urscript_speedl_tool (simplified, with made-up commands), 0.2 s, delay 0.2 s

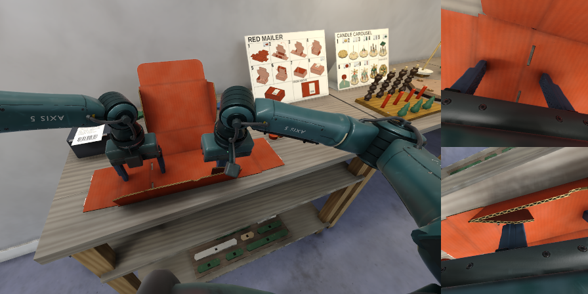R 1 364 353, -14 96 23, -96 -7 -28, 0. L -215 394 361, -3 99 11, 96 0 29, 90. Base. Camera 410, 0 64 77, 100 0 0

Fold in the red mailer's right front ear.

right: speedl(in_tool([-0.102, -0.045, -0.109, 0.02, -0.14, 0.39]), a=5)
right: rq_move(162)
left: speedl(in_tool([0.000, 0.000, -0.005, -0.02, 0.01, 0.00]), a=5)
left: rq_move(47)
set_base([0.000, 0.000, 0.00])
